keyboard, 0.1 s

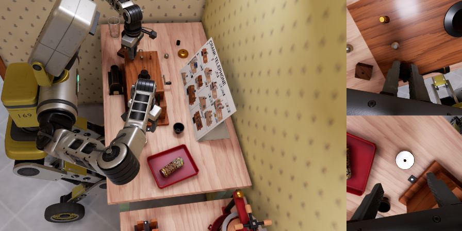R -12 963 606, 0 100 1, -87 -1 50, 75. L -79 961 954, -1 100 -2, -41 -2 -91, 16. Base. Camera 1844, 8 83 56, 99 -10 0

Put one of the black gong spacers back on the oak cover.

L> f2 x16
